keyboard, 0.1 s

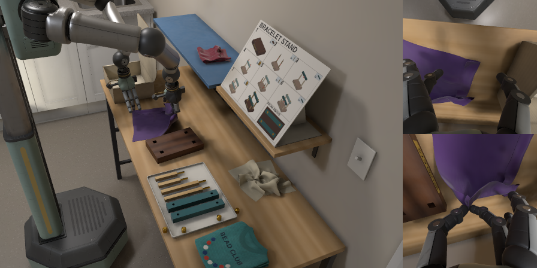R -92 1000 1470, 4 96 27, -40 -23 89, 1, tips 0 -12 145, 23 77 145, 0 7 146, -23 77 145. L -321 1027 1573, 10 99 3, -39 1 92, 105, tips 0 63 145, 23 -100 132, 0 -60 147, -23 -101 130. Base. Camera 1113, 2 61 79, 100 -3 0

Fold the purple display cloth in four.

R> x1 L> f2 w1 x15 thumb 0 -2 0 middle 0 3 0
